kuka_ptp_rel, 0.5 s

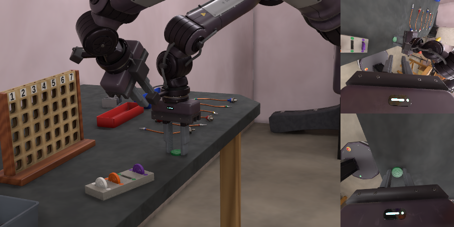R joints 101 -20 -122 59 -63 26 -98, 490 134 14, 0 0 -100, 100 0 0, 31. L joints -31 116 20 100 -40 57 136, 475 283 179, 0 -70 -71, 0 -71 70, 24. Torso joints 675. Camera -172 1236 439, 51 -82 -25, -86 -52 -3

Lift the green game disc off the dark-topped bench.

R: PTP_REL {A1 1.71, A2 1.07, A3 1.48, A4 1.64, A5 -0.53, A6 0.20, A7 0.31}
R: GRIP(0.0)
L: PTP_REL {A1 0.04, A2 -0.02, A3 0.00, A4 0.05, A5 -0.02, A6 -0.03, A7 0.01}
